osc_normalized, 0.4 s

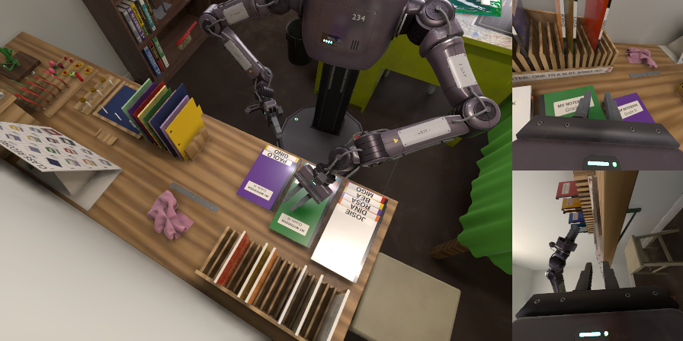R 364 -128 14, 78 63 0, 0 0 -100, 20. L 652 24 118, 66 -49 -57, -48 -86 18, 24. Base. Camera 929 99 950, -37 -23 -90, -40 92 -8

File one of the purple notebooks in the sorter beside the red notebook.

[-0.001, -0.002, 0.000, 0.000, 0.000, 0.000, 0.65, -0.348, -0.487, -0.171, -0.024, 0.261, -0.248, 0.56, 0.000, 0.000, 0.000]
